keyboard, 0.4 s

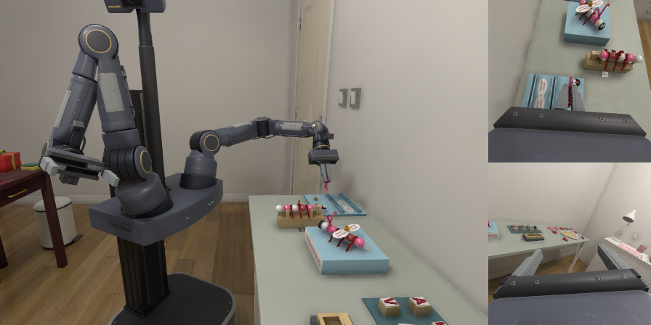R -338 165 523, 71 7 -70, -62 -42 -66, 110. L 323 316 951, 3 77 -63, -100 0 -4, 5. Base. Camera 442, 0 25 97, 100 0 0

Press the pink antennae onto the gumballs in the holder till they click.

L> a74 r9 s54 x5
